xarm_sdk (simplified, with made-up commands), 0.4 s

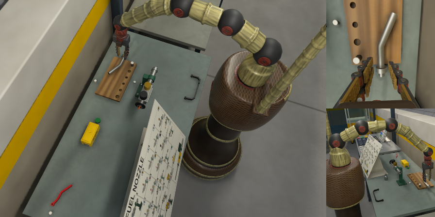R 781 -125 92, 1 0 -100, 100 -9 1, 36. Base. Camera 406 936 1556, 2 -46 -89, -97 -23 9
arm.set_servo_cartesian([781.0, -125.1, 92.1, 179.7, 0.0, 85.0])
arm.set_gripper_position(232)
base.move(0.0, 0.0, 0.0)

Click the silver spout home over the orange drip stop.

arm.set_servo_cartesian([783.1, -123.2, 77.0, 179.6, 0.0, 85.0])
base.move(-0.1, -0.1, 0.0)
